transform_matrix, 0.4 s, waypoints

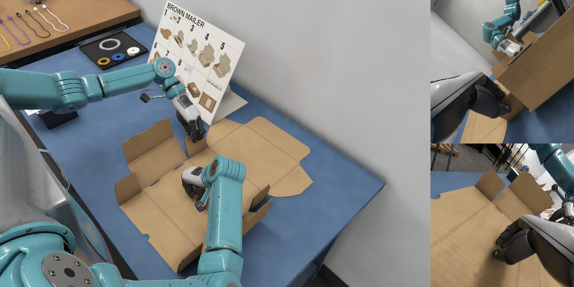R 418 5 818, 1 0 -100, -4 100 0, 12, tips 15 33 124, 21 59 126, 4 61 125. L 531 151 866, 1 -26 -97, -4 97 -26, 1, tips 15 -37 125, 21 -52 126, 4 -53 126. Base. Camera 120 -423 1597, 45 51 -73, 76 -65 0
right matrix: -0.999 -0.041 0.006 0.418 -0.041 0.999 0.001 0.005 -0.006 0.001 -1.000 0.818; gripper: 0.012; thumb: 0.015 0.033 0.124; index: 0.021 0.059 0.126; middle: 0.004 0.061 0.125
left matrix: -0.999 -0.039 0.011 0.531 -0.041 0.965 -0.258 0.151 -0.001 -0.258 -0.966 0.866; gripper: 0.001; thumb: 0.015 -0.037 0.125; index: 0.021 -0.052 0.126; middle: 0.004 -0.053 0.126
base: 0.000 0.000 0.000

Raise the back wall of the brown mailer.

right matrix: -0.999 -0.041 0.004 0.418 -0.041 0.999 -0.002 0.003 -0.004 -0.002 -1.000 0.813; gripper: 0.013; thumb: 0.014 0.033 0.124; index: 0.021 0.061 0.126; middle: 0.004 0.060 0.125
left matrix: -0.996 -0.039 0.078 0.530 -0.044 0.996 -0.072 0.145 -0.075 -0.075 -0.994 0.868; gripper: 0.000; thumb: 0.018 -0.066 0.110; index: 0.019 -0.030 0.115; middle: 0.005 -0.045 0.120
